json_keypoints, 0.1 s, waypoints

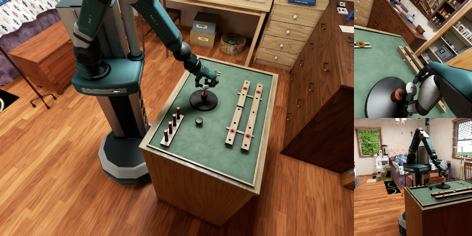R 87 526 109, 1 3 -100, 6 100 3, 18, tips 16 23 107, 17 67 108, 7 45 62. Base. Camera 781 401 767, -61 -2 -79, -2 100 -1
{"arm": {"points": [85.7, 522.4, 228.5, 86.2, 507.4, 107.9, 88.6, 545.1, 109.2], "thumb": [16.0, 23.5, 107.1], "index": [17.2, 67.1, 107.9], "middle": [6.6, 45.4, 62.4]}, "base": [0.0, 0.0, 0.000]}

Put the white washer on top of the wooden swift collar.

{"arm": {"points": [84.1, 522.2, 227.9, 85.0, 515.1, 107.6, 86.6, 537.4, 108.4], "thumb": [15.3, 25.4, 105.7], "index": [17.8, 62.0, 105.5], "middle": [6.7, 44.5, 62.4]}, "base": [0.5, 0.0, 0.001]}
